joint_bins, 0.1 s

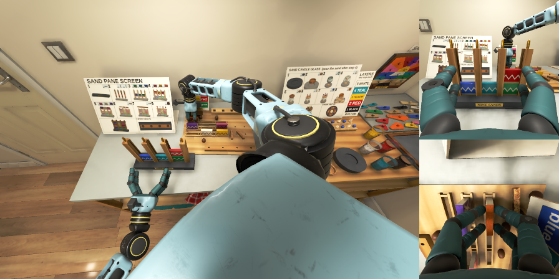R joints 61 46 -74 52 -102 74 -126, 553 -416 56, 0 1 -100, 66 -75 0, 12, tips 19 -13 131, 19 16 131, -19 15 131, -19 -14 131. L joints 20 37 -80 106 77 32 43, 398 -54 149, 65 -75 9, -75 -66 0, 110, tips 19 63 131, 19 -63 131, -19 -63 131, -19 63 131. Torso joints 771. Base. Head -49 55. Camera 101 -55 660, 37 -43 -82, -75 -66 0

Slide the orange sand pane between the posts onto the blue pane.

128 128 128 128 128 128 128 13 128 128 128 128 128 128 128 128 128 128 128 128 128 128 128 128 128 128 128 250 128 128 128 128 128 128 128 128 128 128 128 128 128 128 128 128 128 128
